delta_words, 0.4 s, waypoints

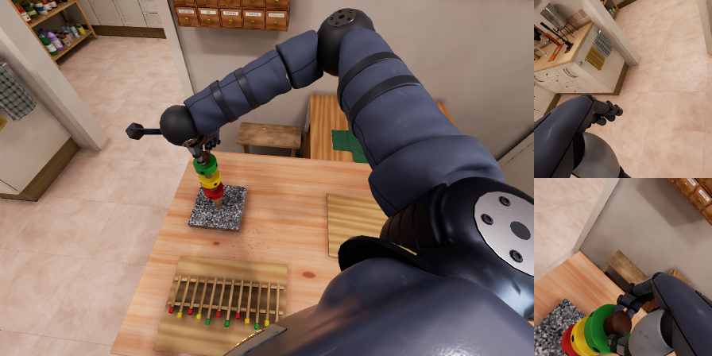R -177 479 434, 0 100 -1, -4 1 100, 23, tips 15 27 124, 25 66 125, 6 65 126, -10 40 60, -21 39 54. L -571 263 67, 0 100 0, 58 0 -81, 96, tips 15 12 123, 21 -106 124, 4 -106 125, -13 -107 122, -28 -104 102. Base. Head -35 53. Camera 769, 0 80 60, 100 0 0

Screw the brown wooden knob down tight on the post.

R down 1 cw 43 close 14t504529490i497484495m500485494r500501497l500500498 L right 0 B500500500 E501500
